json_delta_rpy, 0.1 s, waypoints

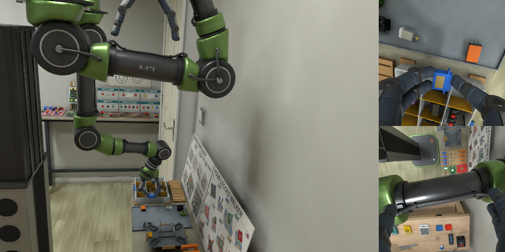R 274 -203 1619, 0 0 -100, 100 0 0, 126, tips 0 -75 146, 12 74 147, -12 74 147. L 351 304 867, 15 5 -99, -98 -10 -15, 22, tips 0 20 145, 12 -18 147, -12 -20 147. Base. Camera 235 -981 1625, 20 93 -30, 98 -18 8

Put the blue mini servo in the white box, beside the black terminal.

{"right": {"position": {"x": -0.1, "y": 0.5, "z": 0.1}, "rotation": {"roll": 0.0, "pitch": -0.1, "yaw": 0.0}}, "left": {"position": {"x": -15.9, "y": 18.9, "z": 0.1}, "rotation": {"roll": -3.8, "pitch": 2.4, "yaw": 35.0}, "grip": 0.06, "thumb": {"thumb_x": 0.0, "thumb_y": -7.8, "thumb_z": -2.6}, "index": {"index_x": 0.0, "index_y": 5.8, "index_z": -1.8}, "middle": {"middle_x": 0.0, "middle_y": 7.7, "middle_z": -2.7}}, "base": {"forward": -0.2, "left": 0.6, "turn_left": 0.0}}
